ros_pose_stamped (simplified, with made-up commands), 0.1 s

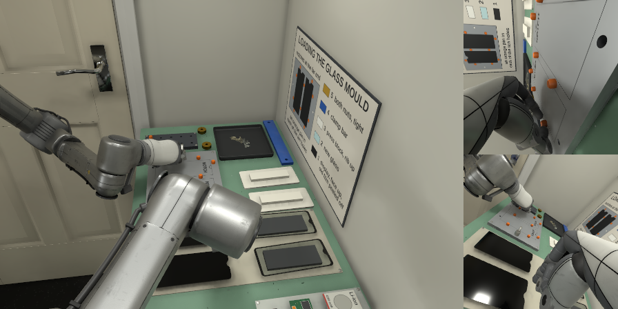R 639 -58 92, 2 12 -99, 17 98 12, 0, tips 22 47 87, 19 51 134, 7 47 80, -11 44 72. L 535 331 8, -2 78 -62, -100 -5 -3, 5, tips 17 -35 122, 18 -66 124, 7 -47 79, -11 -43 70. Base. Camera 581 -498 611, 14 80 -58, 99 -15 2
right_pose: {position: {x: 0.6385, y: -0.0584, z: 0.0920}, orientation: {x: 0.087, y: 0.994, z: 0.062, w: 0.004}}
right_gripper: {position: 0.0000}
right_thumb: {thumb_x: 0.0224, thumb_y: 0.0473, thumb_z: 0.0867}
right_index: {index_x: 0.0191, index_y: 0.0508, index_z: 0.1343}
right_middle: {middle_x: 0.0066, middle_y: 0.0469, middle_z: 0.0804}
right_ring: {ring_x: -0.0108, ring_y: 0.0437, ring_z: 0.0716}
left_pose: {position: {x: 0.5352, y: 0.3306, z: 0.0077}, orientation: {x: -0.655, y: 0.618, z: 0.306, w: 0.309}}
left_gripper: {position: 0.0053}
left_thumb: {thumb_x: 0.0171, thumb_y: -0.0349, thumb_z: 0.1223}
left_index: {index_x: 0.0183, index_y: -0.0661, index_z: 0.1239}
left_middle: {middle_x: 0.0069, middle_y: -0.0467, middle_z: 0.0788}
left_ring: {ring_x: -0.0110, ring_y: -0.0435, ring_z: 0.0702}
base: {forward: 0.0000, left: 0.0000, turn_left: 0.000}

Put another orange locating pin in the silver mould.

right_pose: {position: {x: 0.6386, y: -0.0587, z: 0.0919}, orientation: {x: 0.087, y: 0.994, z: 0.062, w: 0.004}}
right_gripper: {position: 0.0001}
right_thumb: {thumb_x: 0.0226, thumb_y: 0.0479, thumb_z: 0.0869}
right_index: {index_x: 0.0190, index_y: 0.0518, index_z: 0.1349}
right_middle: {middle_x: 0.0065, middle_y: 0.0467, middle_z: 0.0804}
right_ring: {ring_x: -0.0108, ring_y: 0.0433, ring_z: 0.0717}
left_pose: {position: {x: 0.5353, y: 0.3312, z: 0.0138}, orientation: {x: -0.656, y: 0.618, z: 0.304, w: 0.309}}
left_gripper: {position: 0.0055}
left_thumb: {thumb_x: 0.0174, thumb_y: -0.0346, thumb_z: 0.1223}
left_index: {index_x: 0.0180, index_y: -0.0661, index_z: 0.1239}
left_middle: {middle_x: 0.0068, middle_y: -0.0467, middle_z: 0.0800}
left_ring: {ring_x: -0.0110, ring_y: -0.0435, ring_z: 0.0703}
base: {forward: 0.0000, left: 0.0001, turn_left: 0.000}
